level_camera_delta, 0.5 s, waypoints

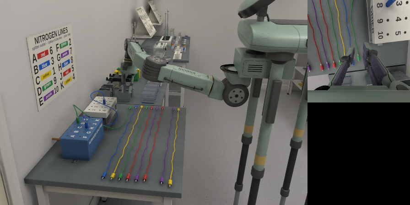R -145 540 1478, -11 97 -24, -97 -5 24, 22. Base. Camera 1443, 0 38 92, 100 -1 0

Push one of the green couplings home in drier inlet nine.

R511557562530470492500 B500500500
